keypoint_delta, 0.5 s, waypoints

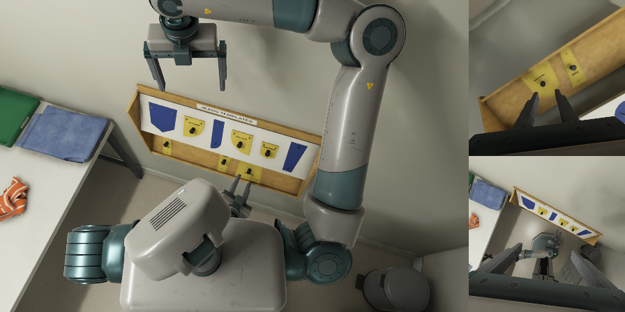R -99 642 455, 0 100 0, 100 0 1, 128. L 35 1294 438, 27 47 84, -81 -36 47, 43. Camera 2142, 0 92 39, 100 0 0

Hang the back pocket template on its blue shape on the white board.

R500500500500500500500500500 L507525514492523490510479508
